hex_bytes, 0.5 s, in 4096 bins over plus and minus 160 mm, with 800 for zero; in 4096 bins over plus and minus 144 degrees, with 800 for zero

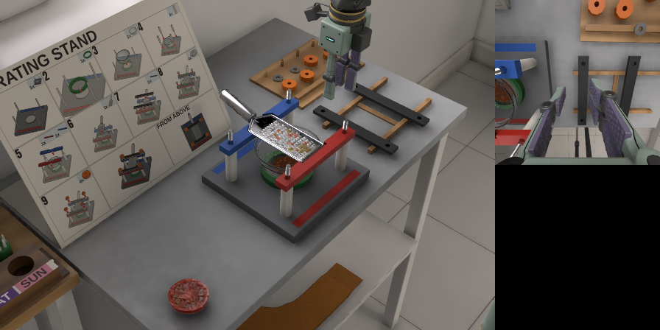R 174 772 1048, -1 100 1, 67 0 74, 37. Base. Camera 882, 0 68 73, 100 0 0

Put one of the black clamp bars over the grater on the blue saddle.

7CC86BA907FF7F4800B15800800800
